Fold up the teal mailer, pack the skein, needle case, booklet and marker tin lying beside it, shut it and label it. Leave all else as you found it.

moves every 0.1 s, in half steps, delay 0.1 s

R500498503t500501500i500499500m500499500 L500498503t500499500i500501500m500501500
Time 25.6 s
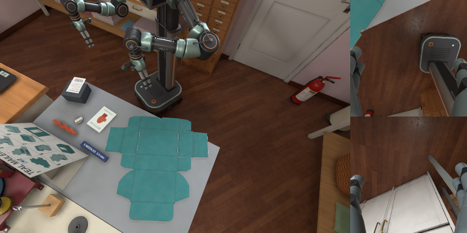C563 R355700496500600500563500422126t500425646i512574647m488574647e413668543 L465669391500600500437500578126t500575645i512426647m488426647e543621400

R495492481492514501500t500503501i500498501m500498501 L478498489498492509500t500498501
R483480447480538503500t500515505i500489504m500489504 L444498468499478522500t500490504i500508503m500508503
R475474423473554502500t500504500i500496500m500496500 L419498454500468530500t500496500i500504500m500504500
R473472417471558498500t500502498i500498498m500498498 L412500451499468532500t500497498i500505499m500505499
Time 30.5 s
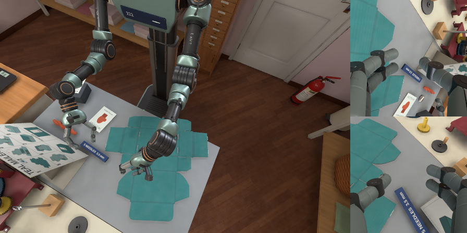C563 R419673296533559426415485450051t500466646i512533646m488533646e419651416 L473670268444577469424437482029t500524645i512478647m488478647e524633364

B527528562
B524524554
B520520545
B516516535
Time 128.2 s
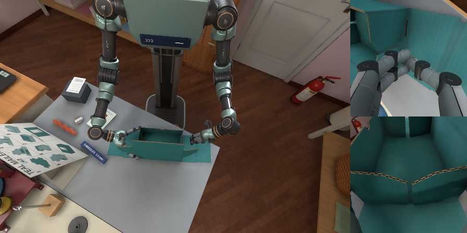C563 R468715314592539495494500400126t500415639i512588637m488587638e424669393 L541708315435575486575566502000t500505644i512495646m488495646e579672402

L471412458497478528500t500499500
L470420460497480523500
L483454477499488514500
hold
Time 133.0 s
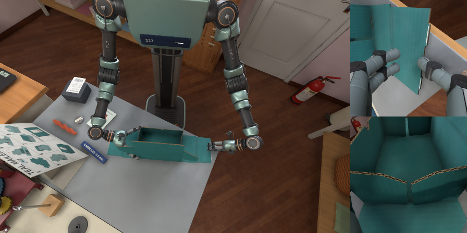C563 R468715314592539494494500400126t500414638i512587637m488586639e424669394 L568719310427568504568573496025t500522645i512480646m488480646e590659382

L485492504
L488490503t500497500
L490490503t500495500
L492486501t500493499
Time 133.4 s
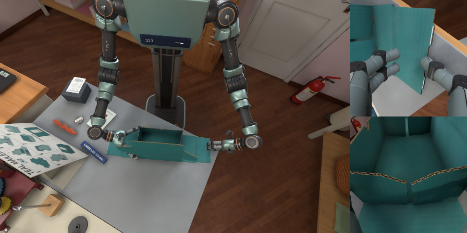C563 R467715314592539494494500400126t500414638i512587637m488586639e423669394 L566718310428569504569572497029t500526646i512480646m488480646e590660383

L489484502t500491499
L489484502t500490498
L489484502t500489498
L486480502t500489497
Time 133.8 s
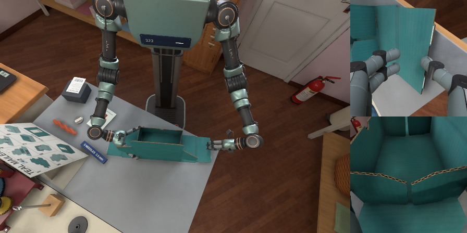C563 R467715314592539494494500400126t500414638i512587637m488586639e423669394 L566716310428569504569572497029t500526647i512480646m488480646e590660384

L480476503500502503500t500489497
L476472502
L472470504t500490498
L466468505
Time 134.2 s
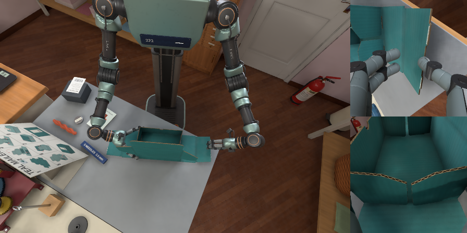C563 R467715314592539494494500400126t500414638i512587637m488586639e423669394 L565711310428570504570572496024t500521645i512480646m488480646e591660385

L461470505
L456474505
L456480505t500501501
L456484505t500505502
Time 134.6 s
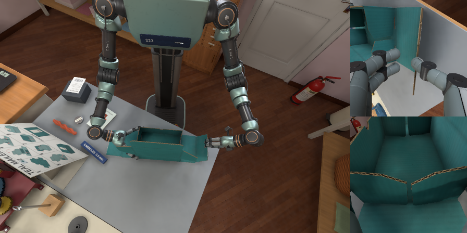C563 R467715314592539494494500400126t500414638i512587637m488586639e423669394 L559704310428569504569572496014t500511643i512480646m488480646e590662387

L465486503t500508503
L498486503t500510503
L533488500t500511503
L553500500
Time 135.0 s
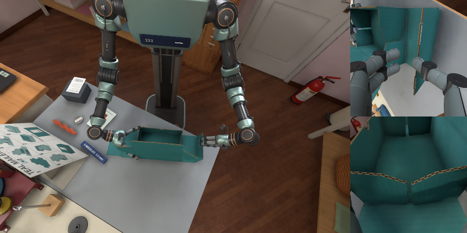C563 R467715314592539494494500400126t500414638i512587637m488586639e423669394 L554701311428569504569573496018t500516644i512480646m488480646e588663387

L556514500t500502500
L548528499
L541534499t500499500
L534540501
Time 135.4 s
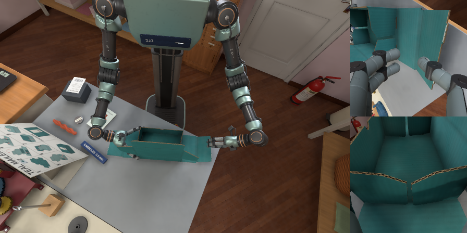C563 R468715314592539494494500400126t500414638i512587637m488586639e424669394 L565704310427568504568573496025t500522645i512480646m488480646e593660386

L528546503499500502500t500501500i500499500m500499500
L515552504499500504500t500501500
L504552505501498508500
L499532504
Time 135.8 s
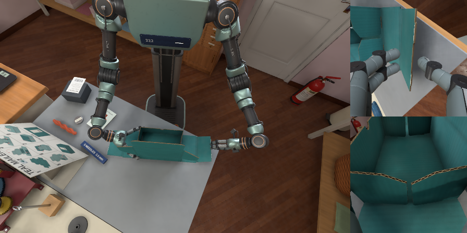C563 R468715314592539494494500400126t500414638i512587637m488586639e424669394 L571714310426567504567575496025t500522645i512480646m488479646e593658383

L500510503499500502500
hold
hold
L479498504500500503500
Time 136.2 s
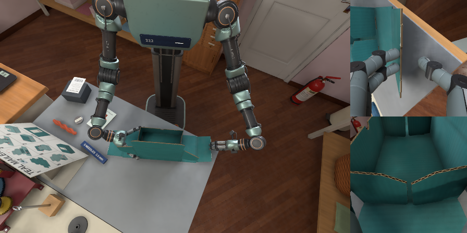C563 R468715314592539494494500400126t500414638i512587637m488586639e424669394 L571718310424564504564577496026t500522645i512479647m488479646e592657381

L461500505
L450500507499498504500
L454498508499498504500
L471488505
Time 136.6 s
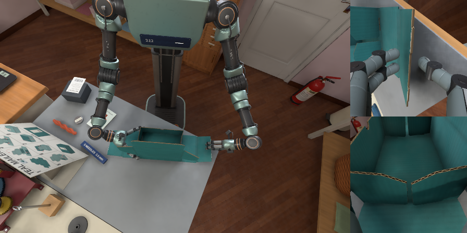C563 R468715314592539494494500400126t500414638i512587637m488586639e424669394 L564718311422563504563578497026t500522645i512479647m488479646e589660383

L486472502t500501500i500498500m500499500
L490464503500500503500
L490460503t500503500i500497500m500497500
L488456503500500503500
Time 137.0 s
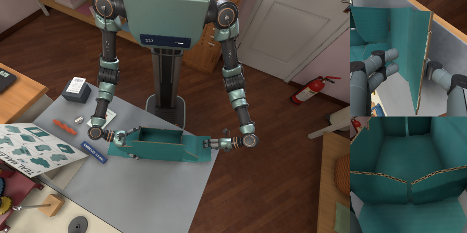C563 R468715314592539494494500400126t500414638i512587637m488586639e424669394 L560714312421562504561579497028t500523646i512478647m488479646e589662386

L483452502501500506500t500504500i500496500m500496500
L475448503500500507500t500504500m500496500
L466442502500500507500t500505499i500496500m500496500
L460442503501500506500t500505499i500496500m500496500
